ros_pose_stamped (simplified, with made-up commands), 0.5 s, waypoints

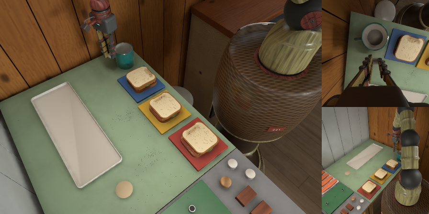R -150 -632 120, 0 -1 -100, 63 78 -1, 18. Base. Camera 616 -441 759, -59 2 -80, 3 100 0
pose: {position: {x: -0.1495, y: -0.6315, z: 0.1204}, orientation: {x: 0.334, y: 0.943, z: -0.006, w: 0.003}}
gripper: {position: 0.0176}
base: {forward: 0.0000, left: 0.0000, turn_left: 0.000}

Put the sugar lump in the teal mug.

pose: {position: {x: -0.1954, y: -0.5887, z: 0.1570}, orientation: {x: 0.268, y: 0.963, z: -0.004, w: 0.003}}
gripper: {position: 0.0139}
base: {forward: 0.0000, left: -0.0002, turn_left: 0.000}
